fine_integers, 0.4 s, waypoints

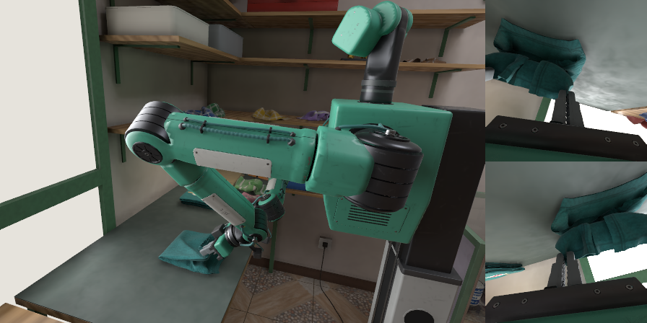R 465 -88 876, 82 1 -57, 6 99 12, 5. L 468 54 880, 75 -12 -65, 5 99 -13, 2. Base. Camera 178 726 1387, 25 -93 -28, -96 -28 5
46478,-8845,87559,1338,21730,902,483,46772,5355,87961,-91,22823,-1742,240,0,0,0

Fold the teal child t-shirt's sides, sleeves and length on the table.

46437,-8811,87447,1320,21689,908,679,46675,5364,87868,-107,22815,-1693,0,69,10,-3
